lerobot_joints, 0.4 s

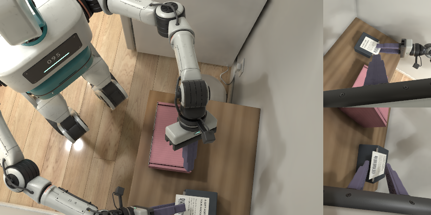R joints 69 16 -55 47 -79 47 -134, 742 -14 90, 47 76 -44, 34 30 89, 45. L joints 110 19 -78 52 -83 82 25, 668 83 305, 42 -37 -83, -27 -92 27, 0. Torso joints 236. Base. Camera 678 -36 1262, -19 18 -97, 67 74 1
{"right_j1.pos": 69.3, "right_j2.pos": 16.3, "right_j3.pos": -55.3, "right_j4.pos": 47.2, "right_j5.pos": -78.6, "right_j6.pos": 46.7, "right_j7.pos": -134.3, "right_grip.pos": 35, "left_j1.pos": 110.0, "left_j2.pos": 18.6, "left_j3.pos": -78.3, "left_j4.pos": 51.9, "left_j5.pos": -82.6, "left_j6.pos": 81.8, "left_j7.pos": 24.9, "left_grip.pos": 0, "t1.pos": 236.2, "forward.pos": 0.0, "left.pos": 0.0, "turn_left.pos": 0.0}

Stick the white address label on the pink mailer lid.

{"right_j1.pos": 69.3, "right_j2.pos": 16.3, "right_j3.pos": -55.3, "right_j4.pos": 47.2, "right_j5.pos": -78.6, "right_j6.pos": 46.7, "right_j7.pos": -134.2, "right_grip.pos": 4, "left_j1.pos": 110.0, "left_j2.pos": 18.6, "left_j3.pos": -78.3, "left_j4.pos": 51.9, "left_j5.pos": -82.6, "left_j6.pos": 81.8, "left_j7.pos": 24.8, "left_grip.pos": 0, "t1.pos": 236.2, "forward.pos": 0.0, "left.pos": 0.1, "turn_left.pos": 0.0}
